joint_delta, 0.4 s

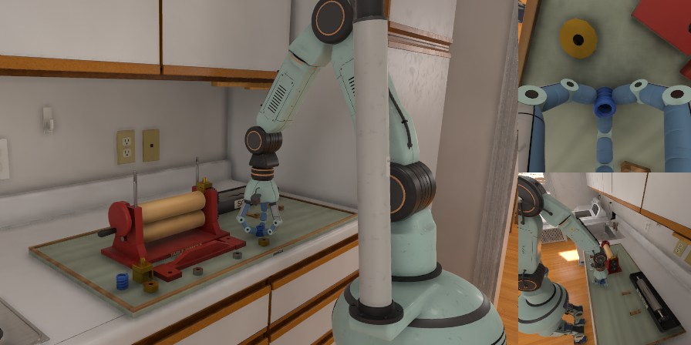R joints 1 13 130 0 30 -1, 348 -3 22, 0 0 -100, 100 1 0, 20, tips 0 -18 133, 16 9 133, -16 9 134. Torso joints 292. Base. Camera -379 868 426, 63 -75 -21, -76 -65 4

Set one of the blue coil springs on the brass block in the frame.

R500487498500515500484t500503497i496498496m506496496
